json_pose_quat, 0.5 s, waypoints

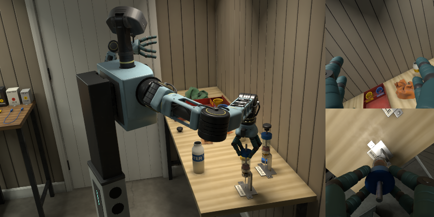R 388 -358 190, -1 0 -100, 50 -87 -1, 27, tips 19 -22 130, 19 22 130, -19 22 131, -19 -21 130. L 369 388 515, 88 -47 -7, -46 -78 -43, 112, tips 19 66 131, 19 -66 131, -19 -66 131, -19 66 131. Base. Camera -435 -1293 902, 41 83 -38, 88 -47 -8
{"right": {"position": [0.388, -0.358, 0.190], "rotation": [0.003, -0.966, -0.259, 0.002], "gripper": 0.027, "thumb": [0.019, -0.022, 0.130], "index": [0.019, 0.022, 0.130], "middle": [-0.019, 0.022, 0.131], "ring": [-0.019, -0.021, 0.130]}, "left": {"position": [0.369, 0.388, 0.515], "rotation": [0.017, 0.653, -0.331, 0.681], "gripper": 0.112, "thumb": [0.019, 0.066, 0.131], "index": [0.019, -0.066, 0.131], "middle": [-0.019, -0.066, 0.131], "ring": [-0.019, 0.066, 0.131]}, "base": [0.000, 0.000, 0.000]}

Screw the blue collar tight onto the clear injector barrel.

{"right": {"position": [0.387, -0.357, 0.190], "rotation": [0.001, -0.990, 0.139, 0.002], "gripper": 0.012, "thumb": [0.019, -0.012, 0.128], "index": [0.019, 0.008, 0.126], "middle": [-0.019, 0.008, 0.126], "ring": [-0.019, -0.008, 0.126]}}
